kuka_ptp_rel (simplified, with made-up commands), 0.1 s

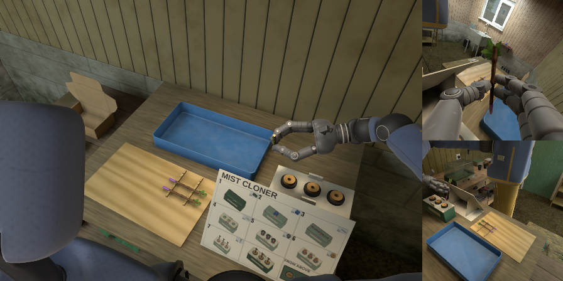R joints 85 76 -92 106 -36 58 117, 660 -310 321, -9 95 -31, 90 21 38, 3, tips 0 -14 176, 15 12 178, -15 12 178. Torso joints 796. Base. Camera -39 -230 1068, 67 13 -74, 18 -98 -1

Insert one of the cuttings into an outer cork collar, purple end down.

PTP_REL {A1 -1.90, A2 0.57, A3 0.58, A4 -1.25, A5 1.45, A6 2.28, A7 3.25}
GRIP(0.0)
